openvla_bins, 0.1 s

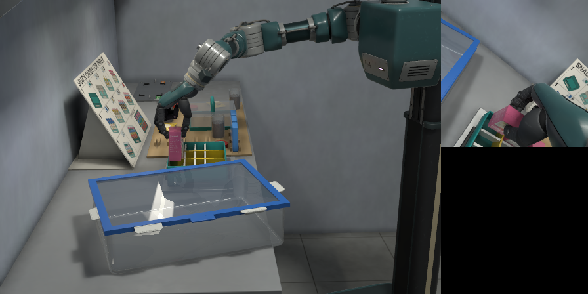R -121 -38 1608, 2 94 33, -100 2 -2, 24, tips 15 25 125, 24 64 126, 7 64 125, -10 41 64, -22 40 58. Base. Camera 644, -2 -94 -33

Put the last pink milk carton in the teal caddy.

128 129 129 127 129 126 23 128 128 128 128 128 128 128 128 128 128 128 128 128 128 128 128 128 128
